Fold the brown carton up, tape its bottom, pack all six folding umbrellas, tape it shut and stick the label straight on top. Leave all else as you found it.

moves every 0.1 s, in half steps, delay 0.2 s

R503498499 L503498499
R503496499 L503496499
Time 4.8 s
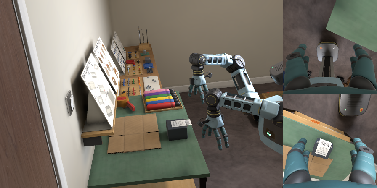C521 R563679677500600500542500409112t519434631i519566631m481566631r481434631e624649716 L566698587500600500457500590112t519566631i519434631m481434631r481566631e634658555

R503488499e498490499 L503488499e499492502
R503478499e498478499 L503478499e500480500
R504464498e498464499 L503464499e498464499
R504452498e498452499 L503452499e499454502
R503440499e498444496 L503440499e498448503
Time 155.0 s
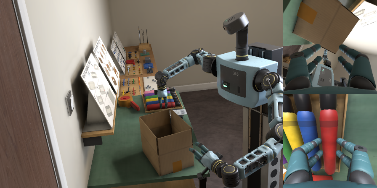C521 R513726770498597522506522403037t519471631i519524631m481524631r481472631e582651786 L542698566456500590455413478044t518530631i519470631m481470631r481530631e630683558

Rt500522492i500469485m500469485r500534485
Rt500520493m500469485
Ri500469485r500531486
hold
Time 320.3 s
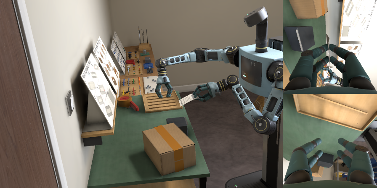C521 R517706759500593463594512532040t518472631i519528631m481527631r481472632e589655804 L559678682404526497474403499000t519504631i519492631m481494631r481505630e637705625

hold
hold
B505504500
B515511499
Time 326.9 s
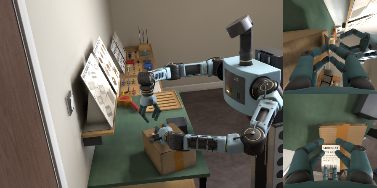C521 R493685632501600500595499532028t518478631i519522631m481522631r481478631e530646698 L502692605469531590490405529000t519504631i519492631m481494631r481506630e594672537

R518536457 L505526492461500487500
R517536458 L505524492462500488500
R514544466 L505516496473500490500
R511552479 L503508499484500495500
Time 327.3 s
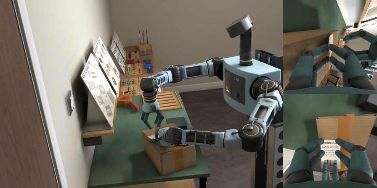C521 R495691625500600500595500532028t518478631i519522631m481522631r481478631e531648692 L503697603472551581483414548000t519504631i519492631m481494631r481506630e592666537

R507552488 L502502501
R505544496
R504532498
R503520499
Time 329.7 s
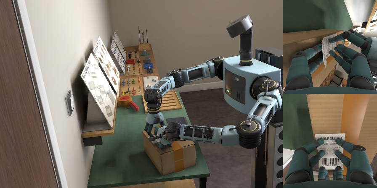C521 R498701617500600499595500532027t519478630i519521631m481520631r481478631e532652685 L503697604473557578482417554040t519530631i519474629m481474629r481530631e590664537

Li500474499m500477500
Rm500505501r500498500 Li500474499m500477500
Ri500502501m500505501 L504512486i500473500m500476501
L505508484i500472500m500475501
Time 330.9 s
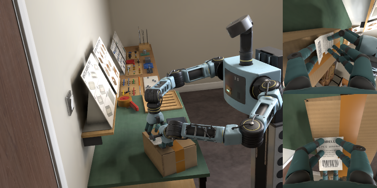C521 R498701617500600499595500532027t519479631i519522631m481524631r481477631e532652685 L505693598474556578482417553061t519533631i519455631m481456632r481533631e593663534

R504508493i500502500 L520476437i500492498m500497499
R508508479m500501500r500501500 L524478432i500499500m500510501
R514508466m500500501 L525480426i500518502m500518501
R518508457m500499500 L528480421i500522502m500517500
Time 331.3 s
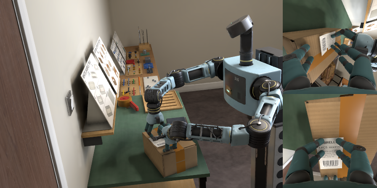C521 R498701616500600500595500532028t519478631i519523631m481525631r481478631e532652684 L508689587473557578482418554073t519533631i519443629m481449631r481533631e598661531

R520508453 L528482418i500519501
R519508455m500499500 L529482419i500511500m500506499e529484483
R515508460 L528482421m500503500
R511508471t500499501m500499501r500499501 L527482423
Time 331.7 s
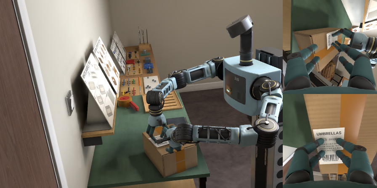C521 R501701609500600500595500532028t519478631i519523631m481523631r481479631e535651677 L513686574473557578482418554052t519533631i519464631m481465631r481533631e604659527

R508508484i500500501 L521484436
Rm500499501r500498501 L514490459i500501500
R504508498
hold
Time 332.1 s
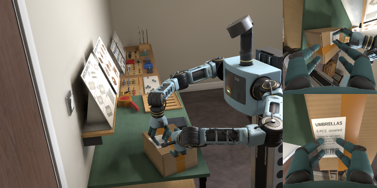C521 R502701605500600500595500532029t519478631i519523631m481522631r481479631e536651674 L517684563473557578482418554050t519533631i519466631m481467631r481533631e608657526

Rr500498500
hold
Rt499499500i500499500
Rm500501500
L501500503
L500502504
Rt500499500
hold
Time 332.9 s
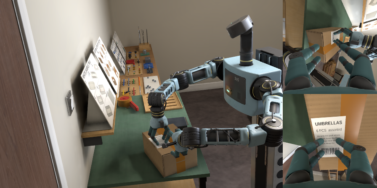C521 R502701605500600500595500532028t518478631i519522631m481521631r481477631e536651673 L517683562474557578482418554050t519533631i519467631m481467631r481533631e608657526

hold
R502480501t500493500i500506500m500508500r500493500
R502454504t500486500i500513500m500515500r500487500
R501428522
R502420546t500495500i500507500m500506500r500494500
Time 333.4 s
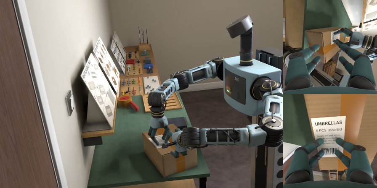C521 R502699605500600500595500532039t518471631i519527631m481528631r481472631e536650673 L516684562474557578481418554050t519533631i519467631m481467631r481533631e608657526

R502426579i500502500r500499500 L504496505
R502436603t500502500m500499500
R501446619
R501448623e483476617
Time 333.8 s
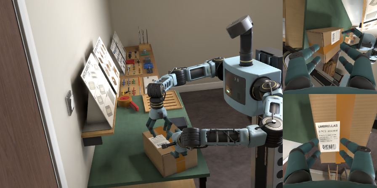C521 R502688612499600499595501532052t518466631i519534631m481534631r481466631e532646684 L517684562474557578482418554050t519533631i519467631m481467631r481533631e608657525

R501450626e492460618
R501448626e502452617
R501448626e509460610
R501450626e516460602
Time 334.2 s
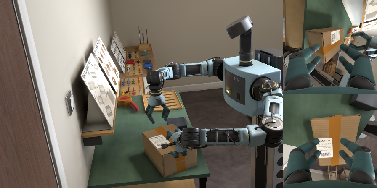C521 R502680631499600499595502532051t518467631i519534631m481534631r481467631e530641704 L516684562474557578481418554050t519533631i519467631m481467631r481533631e608657525

R501450626e523468599
R501454619e527476590
R503466586
R503480549
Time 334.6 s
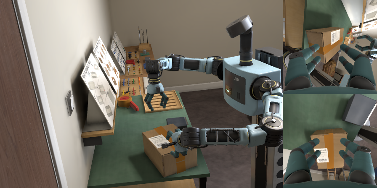C521 R502671654499600499595501532051t518467631i519534631m481533631r481467631e533635722 L516684563474557578481418554050t519533631i519467631m481467631r481533631e608657526

hold
hold
hold
hold
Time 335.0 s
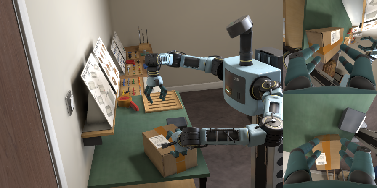C521 R502668660500600499595500532051t518467631i519534631m481534631r481467631e535634726 L516684563474557578481418554050t519533631i519467631m481467631r481533631e608657526

R502500504
hold
hold
hold
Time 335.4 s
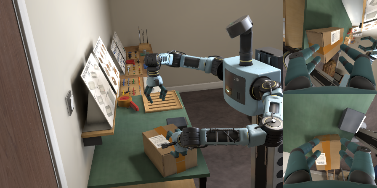C521 R502668660500600500595500532051t518467631i519534631m481534631r481467631e535634726 L516684563474557578481418554050t519533631i519467631m481467631r481533631e608657526

hold
hold
hold
hold
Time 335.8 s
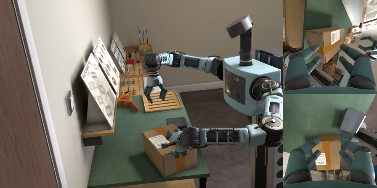C521 R502668660500600500595500532051t518467631i519534631m481534631r481467631e535634726 L516684563474557578481418554050t519533631i519467631m481467631r481533631e608657526

hold
hold
hold
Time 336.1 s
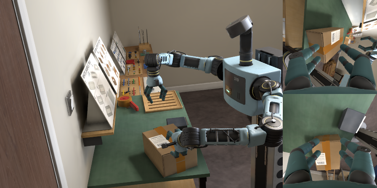C521 R502668660500600500595500532051t518467631i519534631m481534631r481467631e535634726 L516684563474557578481418554050t519533631i519467631m481467631r481533631e608657526

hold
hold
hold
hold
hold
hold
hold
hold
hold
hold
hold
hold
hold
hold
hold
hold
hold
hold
L502498501
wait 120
done
